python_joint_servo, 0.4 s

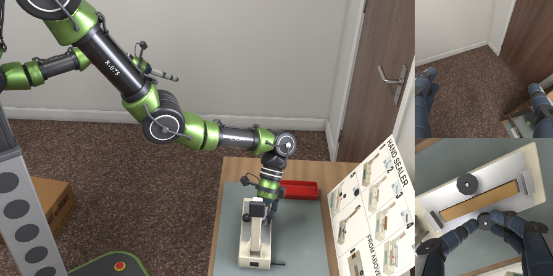R joints 18 22 49 -29 -97 -46, 484 -404 86, 1 0 -100, 85 53 1, 15, tips 0 -16 143, 12 16 146, -12 16 146. L joints -2 -29 122 39 -38 70, 470 205 301, 78 26 -57, 31 -95 0, 126, tips 0 75 145, 12 -74 147, -12 -74 147. Torso joints 813. Base. Camera -88 -1039 1010, 41 69 -60, 84 -54 -3
right.servo_j([0.306, 0.376, 0.854, -0.512, -1.698, -0.812])
right.gripper.move(0.015)
right.move_thumb(0.000, -0.016, 0.143)
right.move_index(0.012, 0.016, 0.146)
right.move_middle(-0.012, 0.016, 0.146)
left.servo_j([-0.027, -0.512, 2.134, 0.684, -0.669, 1.214])
left.gripper.move(0.126)
left.move_thumb(0.000, 0.075, 0.145)
left.move_index(0.012, -0.074, 0.147)
left.move_middle(-0.012, -0.074, 0.147)
torso.move(0.813)
base.move(0.000, 0.000, 0.000)

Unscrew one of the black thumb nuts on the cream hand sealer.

right.servo_j([0.269, 0.162, 1.159, -0.724, -1.221, -1.592])
right.gripper.move(0.000)
right.move_thumb(0.000, 0.006, 0.133)
right.move_index(0.012, -0.003, 0.138)
right.move_middle(-0.012, -0.003, 0.138)
left.servo_j([-0.027, -0.512, 2.134, 0.684, -0.669, 1.213])
base.move(0.000, 0.000, 0.001)
